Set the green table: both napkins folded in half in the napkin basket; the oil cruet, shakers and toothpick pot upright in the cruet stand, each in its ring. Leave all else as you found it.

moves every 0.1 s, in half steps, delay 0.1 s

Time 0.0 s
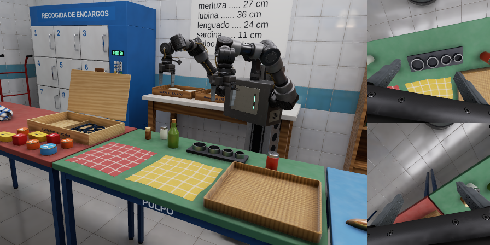C516 R479552646500600500563500422110e522492693 L551558548500600500563500422110e607497578

hold
R500496500 L500496500
R500486500e500486500 L500486500e500486500
R500470500e498470501 L500470500e502470499
R501456502e500458500 L501456502e500458500
R503446500e507454492 L501446502e495454509
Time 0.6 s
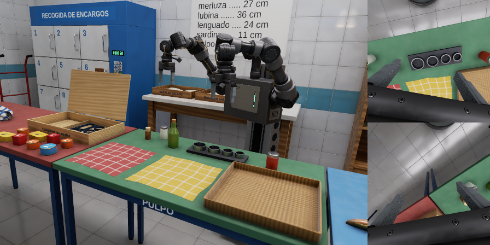C516 R478546647500600500563500422110e523487692 L551552548500600500563500422110e607492578

R500448500e507454492 L500448500e495454509
R500452500e505456494 L500452500e496456505
R500456500e502458499 L500456500e498458501
R500458500e500458500 L500458500e500458500
R500458500e498458501 L500458500e502458499
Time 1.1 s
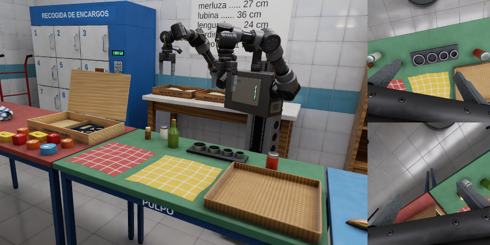C516 R479534646500600500563500422110e524475691 L551539548500600500563500422110e606480580

R500458500e500456500 L500458500e500458500
R500460500e497458502 L500460500e502458496
R500458500e498458501 L500458500e500458497
R500458500e498458501 L502458499e502456499
R500464500e495458506 L500464500e505458494
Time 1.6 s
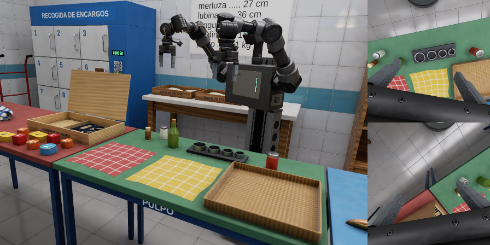C516 R478522646500600500563500422110e524463691 L551528548500600500563500422110e606469579

R501478502e489468511 L500478500e507468487
L500490500e504484489
R500498500 Le500498497
hold
hold
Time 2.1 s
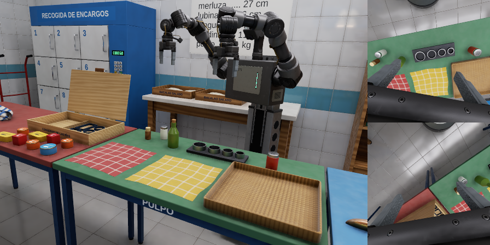C516 R478520647500600500563500422110e522459693 L551525548500600500563500422110e607465577

hold
R500506497500494500494 L496506508500506500493
R498516491500488500489 L491518517500512500485e510494497
R496530485500480500500e495502504 L480534530500520500500e512492496
R496538478500472500491e495502504 L473546541500528500493e505500494
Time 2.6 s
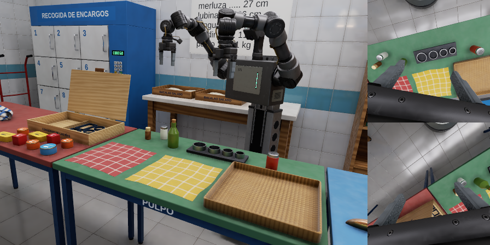C516 R478523645500600500569500428099e521460693 L549529552500600500556500417095e609464577

R497544477500466500500e489510499 L468554550500534500500e495512491
R495550474500462500494e484518495 L466558554500536500492e487518493
R494552472500462500500 L463562554501538502500e481522495
R494552472500462500494 L463562554501538502492
R495550474498462501500e473530488 L466560554500538500500
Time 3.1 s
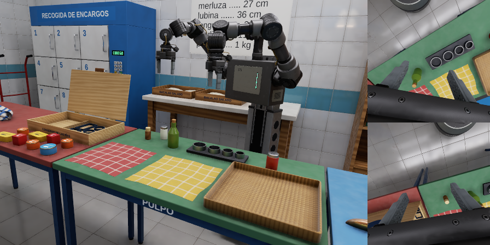C516 R477536638500600501589500455081e518465690 L540545565500600500526500404072e604469576

R496548475498464501494e470534488 L466558554500538500493
R493552475500464500500e472538484 L464560555501538502500
R495552474500462500495e479536479 L464560555501538502492
R495552471500462500500 L466560554500538500500
R496550472500462500494 L466560554500538500493
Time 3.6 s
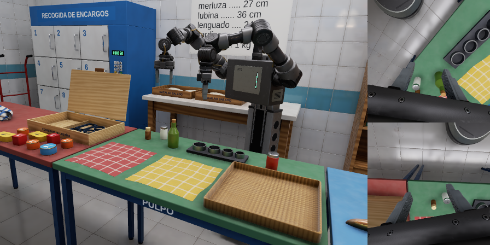C516 R476550631500600500599500487070e512474685 L531561580500600500492500400057e594476580

R495548474500464500500e486536478 L466558554501536502500
R495550474498462501494e481542479 L467558553500536503500
R495552474500462500500e483544478 L471552545498532501500
R495552474500462500494e488542474 L477542535500526500500e468536517
R495552474500462500500e491542472 L484524522500516500500
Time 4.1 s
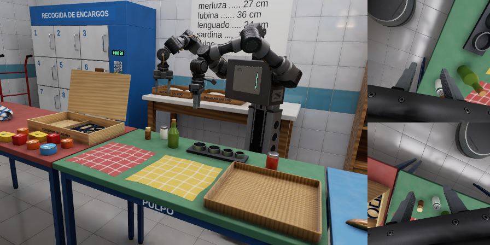C516 R474563624500600500598500522052e508484678 L523575592500600500462500407050e585485586

R495550474500464500500e493542475 L493512510500508500500
R496546475500466500500e496538475
R497542477498468501500e496536475 L501500502
R497534482498474501500e497530480
R499522488500484500497e500520487
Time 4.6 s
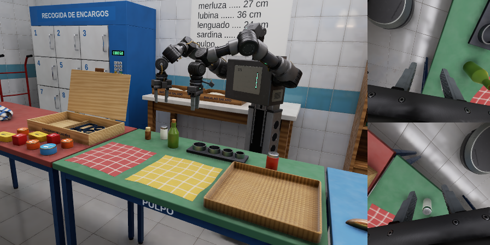C516 R473575618500600500587500550052e507494672 L522576594500600500459500409050e583486587

R498510494e501510494 L500500500
R500502497500498500500
hold
hold
hold
hold
